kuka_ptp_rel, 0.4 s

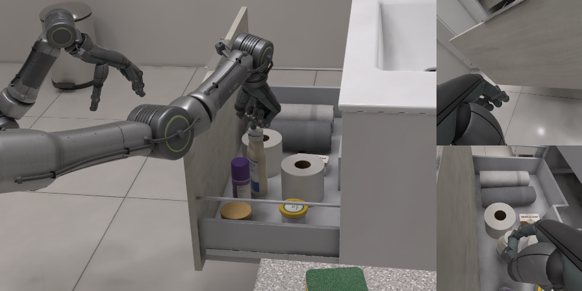R joints 73 -2 36 22 -87 18, 804 42 224, -42 20 -89, 90 21 -38, 0, tips 39 93 113, 34 131 144, 6 48 76, -12 45 70, -26 44 65. L joints 31 32 121 30 -110 24, 623 338 259, 0 0 -100, -100 0 0, 114, tips 18 13 147, 25 -124 148, 5 -124 149, -15 -125 145, -33 -123 122. Torso joints 385. Camera -63 -1275 1062, 45 75 -49, 83 -55 -7

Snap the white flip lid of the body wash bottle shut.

R: PTP_REL {A1 -2.35, A2 -0.50, A3 2.66, A4 -0.91, A5 -0.51, A6 0.10}
L: PTP_REL {A1 0.00, A2 -0.04, A3 -0.19, A4 -0.04, A5 0.09, A6 -0.10}
